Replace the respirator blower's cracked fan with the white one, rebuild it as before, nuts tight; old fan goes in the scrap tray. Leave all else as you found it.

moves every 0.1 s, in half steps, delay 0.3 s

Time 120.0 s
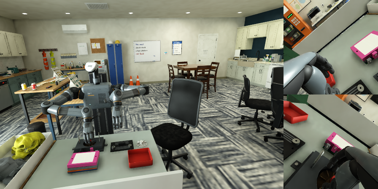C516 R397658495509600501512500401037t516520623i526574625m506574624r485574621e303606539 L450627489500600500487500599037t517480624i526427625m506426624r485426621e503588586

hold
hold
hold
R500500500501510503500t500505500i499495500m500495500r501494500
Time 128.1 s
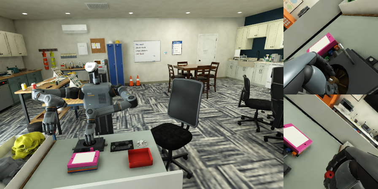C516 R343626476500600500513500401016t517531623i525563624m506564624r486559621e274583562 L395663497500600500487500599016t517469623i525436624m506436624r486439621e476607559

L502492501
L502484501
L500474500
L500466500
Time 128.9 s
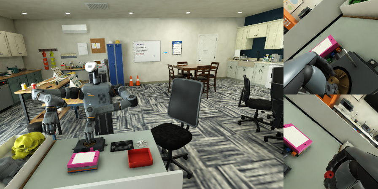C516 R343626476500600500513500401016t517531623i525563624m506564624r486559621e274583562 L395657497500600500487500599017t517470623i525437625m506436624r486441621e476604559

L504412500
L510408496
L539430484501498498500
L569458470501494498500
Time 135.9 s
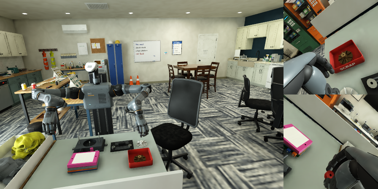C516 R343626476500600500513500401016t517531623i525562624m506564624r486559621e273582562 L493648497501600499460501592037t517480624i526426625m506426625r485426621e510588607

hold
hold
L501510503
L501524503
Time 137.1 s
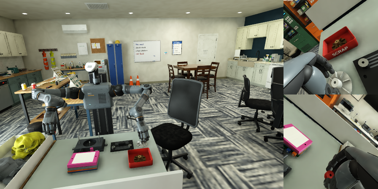C516 R343626476500600500513500401016t517531623i525562624m506564624r486559621e273582562 L493664500500600500460500592037t517480624i526426625m506426625r485426621e511593607

hold
hold
Lt500497500i500504500m500503500r500503500
Lt500491500i499509500m500509500r501509500
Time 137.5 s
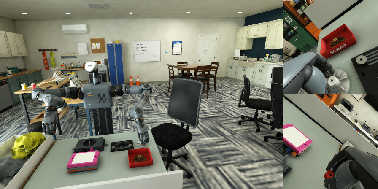C516 R343626476500600500513500401016t517531623i525562624m506564624r486559621e273582562 L493667500500600500460500592037t517480624i526427625m506426625r485426621e511594606

Lt500488500i499513500m500512500r501512500
Lt500499500i500502500m500501500r501507500
Lt501496499i500502499m500499499r500504500
Lt501493498i500502498m500498499
Lt501486497i499508498m500505499r500503500
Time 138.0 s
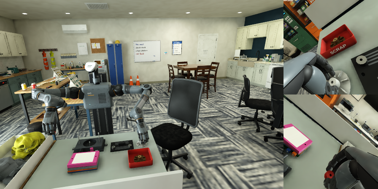C516 R343626476500600500513500401016t517531623i525562624m506564624r486559621e273582562 L493667500500600500460500592021t516473624i525435625m506435625r486435621e511594607

Lr500504500
Lt500495499i500505499m500503500
Lt501496499
Lt501495499
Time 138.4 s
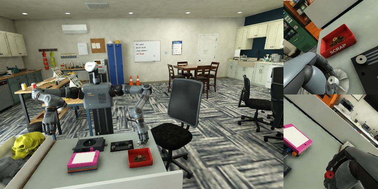C516 R343626476500600500513500401016t517531623i525562624m506564624r486559621e273582562 L493667500500600500460500592016t517468623i525437624m506435624r486439621e511594606

L500498500r500501500
L500488500
L500474500
L497452501
L489434500
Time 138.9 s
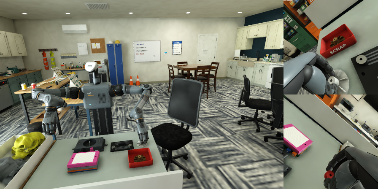C516 R343626476500600500513500401016t517531623i525562624m506564624r486559621e273582562 L493667501500600500460500592016t517469623i525437624m506435624r486441621e511594606

L461430499500502500500
L430434497500504500500
L409438495501506498500
L400440496502508501500t502492498i500505499m500503499
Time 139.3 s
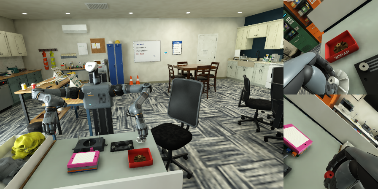C516 R343626476500600500513500401016t517531623i525562624m506564624r486559621e273582562 L491656500500600500460500592016t517469623i525437624m506435624r486442621e511590608

L398440497502508501500t502491498i499506499
L398442497500508500500t502490497e484494450
L396444496500508500500i499507498m500503499
L393448497500508500500i499508498m500504499r500501500
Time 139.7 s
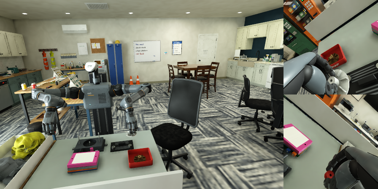C516 R343626476500600500513500401016t517531623i525562624m506564624r486559621e273582562 L471642500500600500465500594016t517469623i525437624m506436624r486442621e510588603

L389464495500508500500
L388480495500510500500
L386492494500512500500
L383498495500512500500e444508425
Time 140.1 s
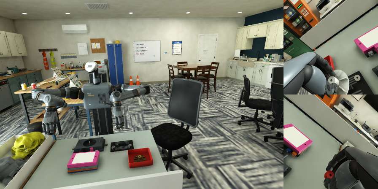C516 R343626476500600500513500401016t517531623i525562624m506564624r486559621e273582562 L448630499500600500471500596015t517468623i525437625m506436624r486442621e505588591

L380500496500510500500e439502427
L382500497499510502500e435506432
Re501504498 L387502497499512502500e433506442
L398508497500510500500e435504447
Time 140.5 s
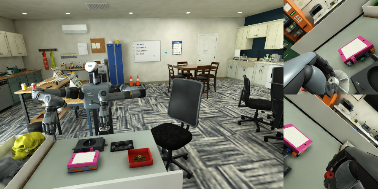C516 R343626476500600500513500401016t517531623i525562624m506564624r486559621e273582562 L422629498501600500479500598015t517469623i525438625m506436624r486442621e495591574

L429526499500506500500
L460542497499504502500t501492498i500506498m500503499
L486558498t501493498i500505498
L498562499m500502499
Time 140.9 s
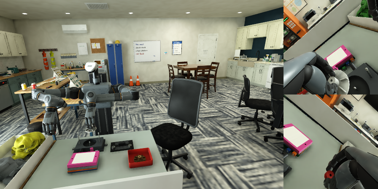C516 R343626476500600500513500401016t517531623i525562624m506564624r486559621e273582562 L397631497501600500486500599015t517469623i525438625m506436624r486442621e477593559

L502564501
L500562500t501493499e501524503
L500548500
L502530501
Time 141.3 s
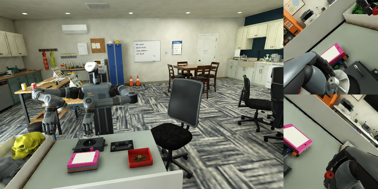C516 R343626476500600500513500401016t517531623i525562624m506564624r486559621e273582562 L395643497500600500487500599016t517469623i525437624m506436624r486442621e476598558

L502514501
hold
hold
hold
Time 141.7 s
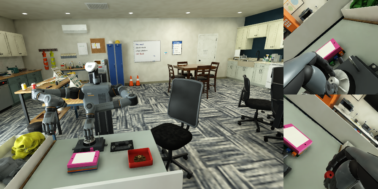C516 R343626476500600500513500401016t517531623i525562624m506564624r486559621e273582562 L395652497500600500487500599016t517469624i525438624m506436624r486442621e476602559

L498504499502500501500
L499508497504500502500
L499510497504500500500
L500510500
L500510500500500500500
L500510500
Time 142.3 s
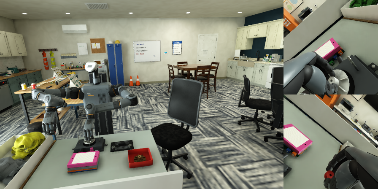C516 R343626476500600500513500401016t517531623i525562624m506564624r486559621e273582562 L395653496499600502487498599016t517469624i525438624m506436624r486442621e476603558

L499510502
L499510502
L500510500
L500508500
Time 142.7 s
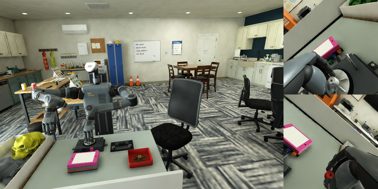C516 R343626476500600500513500401016t517531623i525562624m506564624r486559621e273582562 L395655496500600503487497599016t517469624i525438624m506436624r486442621e476604558

L500504500
hold
hold
L500504500
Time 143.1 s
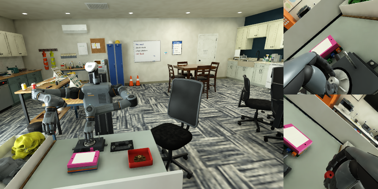C516 R343626476500600500513500401016t517531623i525562624m506564624r486559621e273582562 L395658496500600503487497599016t517469624i525438624m506436624r486442621e475605558

L500512500
L500516500
L502516501
L502516501
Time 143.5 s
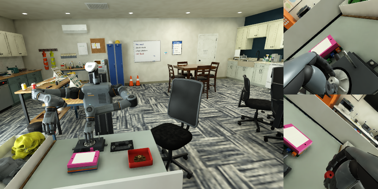C516 R343626476500600500513500401016t517531623i525562624m506564624r486559621e273582562 L395659496500600503487497599016t517469624i525438624m506436624r486442621e475605558

L500514500
L500508500
hold
hold
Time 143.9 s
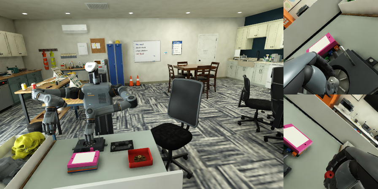C516 R343626476500600500513500401016t517531623i525562624m506564624r486559621e273582562 L395663496499600503487497599016t517469624i525438624m506436624r486442621e475608559

Lt501494498i500503499
Rt503512497 Lt500498500i500501500m500501500
Lt500501500i500499500m500499500r500499500
Lt500502500i500499500m500498500r500498500
Lt500502500i500498500m500498500r500497500
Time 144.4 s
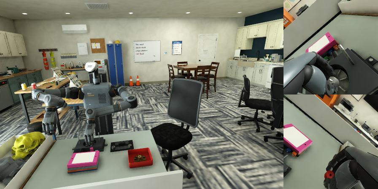C516 R343626476500600500513500401016t517531623i525562624m506564624r486559621e273582562 L395663496499600503487497599016t517469623i525437624m506436624r486442621e475608559

Lt500502500i500498500m500497500r500497500
Rt502510497i499492497m500497499 Lt500506500i501494500m500494500r499493500
Rt501507498i500494498m500498499 Lt500509500i501492500m500492500r499488500
Li501492500m500494500r499488500
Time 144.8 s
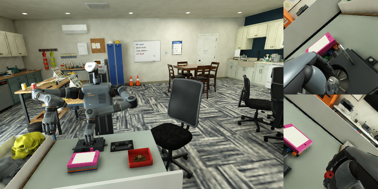C516 R343626476500600500513500401016t517531623i525562624m506564624r486559621e273582562 L395663496499600503487497599020t517471624i525435624m506434624r486440621e475608559

Rt501508498
hold
hold
hold
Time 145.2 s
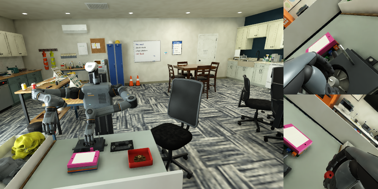C516 R343626476500600500513500401017t517530623i525562624m506564624r486559621e273582562 L395663496499600503487497599036t517480624i526427624m506427624r485428621e475608559

L500498500
L500496500
L500490500
L499480502e503486499
L499456502e503472497
L500430500
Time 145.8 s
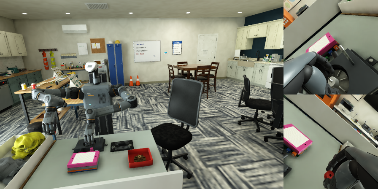C516 R343626476500600500513500401017t517530623i525562624m506564624r486559621e273582562 L395662496499600503487497599038t517481624i526426624m506426624r485426621e475608559

L500410500
R502500501 L501402503
R511500505500498500500 L508404501e503454497
R524500510500496500500 L519416497e511456505
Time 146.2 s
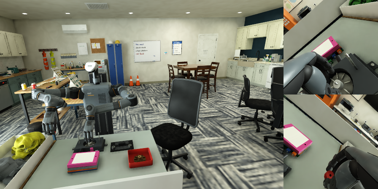C516 R343626476500600500513500401017t517530623i525562624m506564624r486559621e273582562 L395653496499600502487498599038t517481624i526426624m506426624r485426621e476602558

R545500516500492500500 L544440494
R568500524499488502500 L570464492
R590504533499484502500e530504465 L591484490500500500500
R605504539500482500500 L600492487498500499500
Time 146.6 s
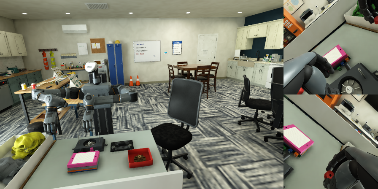C516 R346627477500600500514500401017t517530623i525562624m506564624r486559621e274583561 L397633496500600502487498599038t517481624i526426624m506426624r485426621e477593558

R610504543500482500500 L602496488
R610506543500482500500 L600496487e553488556
R606508542501480498500t500509498 L600496487498500499500
R597514538501482498500t500510498i500493498 L599494487
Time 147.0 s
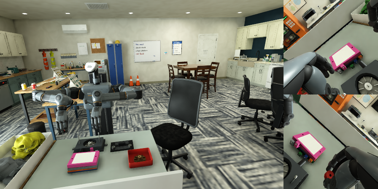C516 R364627483500600500525500403017t517530623i525562624m506564624r486559621e280584554 L415628494500600502487498599038t517481624i526426624m506426624r485426621e489591567

R573528528500488500500t501511498i500492498m500497500r500499500e543514470 L587494488
R546548519500492500500t502511497e532518481 L573496491
R522564509e513532490 L550498495498500499500
R506574502499498497500e502536496 L529498497
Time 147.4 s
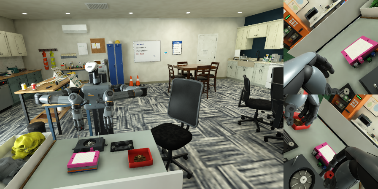C516 R388629492500600501538501408016t516530623i525562624m506564624r486559621e292588544 L437627491500600501488499599038t517481624i526426624m506426624r485426621e499589579

R498576499 L512498496
R497570501 L503500499
R500552500
R500532500
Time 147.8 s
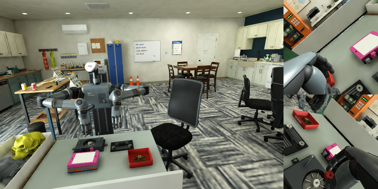C516 R394643494500600500542500409016t516531623i525562624m506564625r486558621e296593541 L450626489500600500488500599038t517481624i526426624m506426624r485426621e503588586

R499514502
hold
hold
R501502498
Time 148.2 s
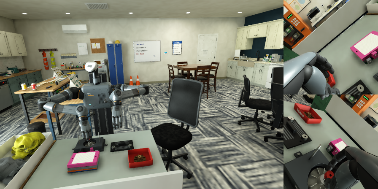C516 R394655494500600500542500409016t516531623i525562624m506564625r486558621e296600541 L450626489500600500488500599038t517481624i526426624m506426624r485426621e503588586

R501506498m500496498
R503508499
R503508499
R500508500
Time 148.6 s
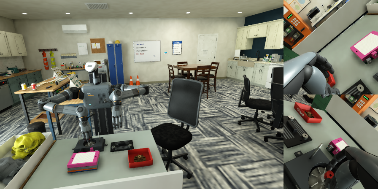C516 R394656494500600500542500409016t516531623i525562624m506564625r486558621e296600541 L450626489500600500488500599038t517481624i526426624m506426624r485426621e503588586

R500508500t502511497
R500510500
R500512500t502513497i499491497m500496499
R500506500t502514496
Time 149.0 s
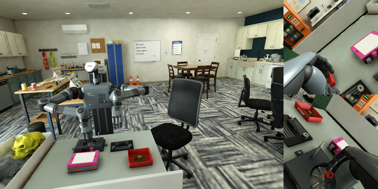C516 R394657494500600500542500409016t516530623i525562624m506564624r486558621e297601541 L450626489500600500488500599038t517481624i526426624m506426624r485426621e503588586

hold
hold
R500500500502518494500t502511497i500494498m500497499
R498500499504534491500t501504499i500498499m500499499
R498498499503540488500t500499500i500501500m500501500r500501500e508508497
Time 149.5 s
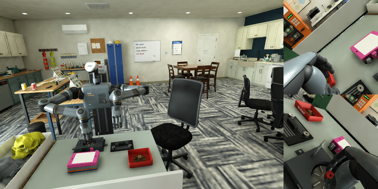C516 R394659494500600500542500409016t516530623i525561624m506564625r486558621e297602541 L450626489500600500488500599038t517481624i526426624m506426624r485426621e503588586

R502498501502538490500t500498500i500501500m500501500r500502500
R516498504502522494500t500498500i500502500m500502500r500503500
R532498511t501498500i500502500m500502500r500503500
R546500515500500500500t501495500i501506500m500505500r499507500
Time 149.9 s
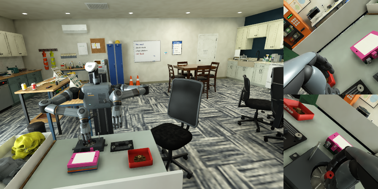C516 R394659494506600501522500403017t516529623i525563624m506564625r486558621e298604541 L450626489500600500488500599038t517481624i526426624m506426624r485426621e503588586

R548500515t501492500i501509500m500508499r499512500
R532500528m500507499r499511499
R503498534m500503500r499508499
R466498519r500505499
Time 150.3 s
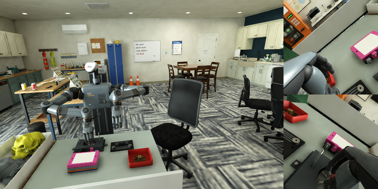C516 R400659495509600502512501401024t516526623i525565624m506568625r486565622e304606539 L450626489500600500488500599038t517481624i526426624m506426624r485426621e503588586

R435500499e443486522
R420502491r500495499e431482530
R425502488r501493499e440484529 L496498500
R473500480i500501500m500491498r500495500
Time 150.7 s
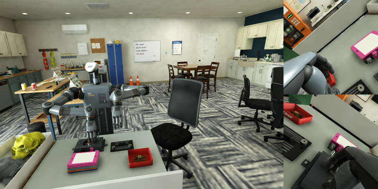C516 R402658500509600501513500401037t517520623i526573624m506574625r484582621e304607539 L450626489500600500487500599038t517481624i526426624m506426624r485426621e503588586

R528498475i499493500m500495499
R570498488i499494500m500499500
R583502508i500498500 L506502500
R551502528m500501500
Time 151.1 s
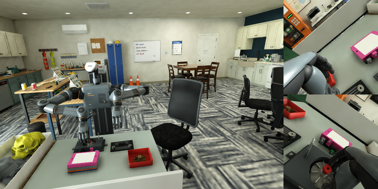C516 R390659497509600501513500401040t517519623i526578625m506574625r485576620e294604543 L450626489500600500487500599038t517481624i526426624m506426624r485426621e503588585

R510500534i500501500e505500498
R464500520e465490512
R435500499 L496498500
R418504490r501492499
